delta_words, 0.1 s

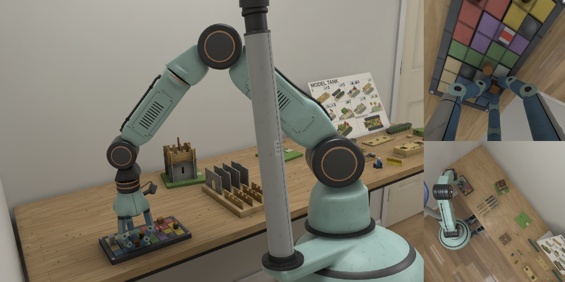R -232 574 924, 2 100 -4, 48 -4 -88, 15, tips 0 -15 147, 14 7 149, -14 7 148. Base. Camera 607, -2 31 95, 100 5 0

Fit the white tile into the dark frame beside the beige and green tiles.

R up 1 open 5t500497500i503502500m497502500 B500500500
